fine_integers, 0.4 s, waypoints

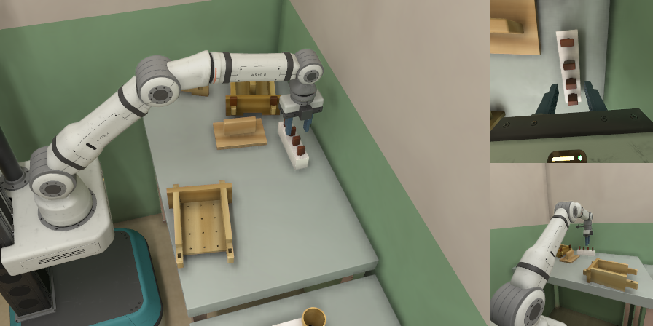R 734 -58 103, 0 0 -100, 100 -3 0, 44. Base. Camera 250 -961 1152, 22 60 -77, 95 -31 3
73401,-5765,10293,-22568,-21815,50,4399,0,0,0

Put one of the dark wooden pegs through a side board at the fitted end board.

73311,-5839,7735,-22664,-21756,-12,4398,4,0,0
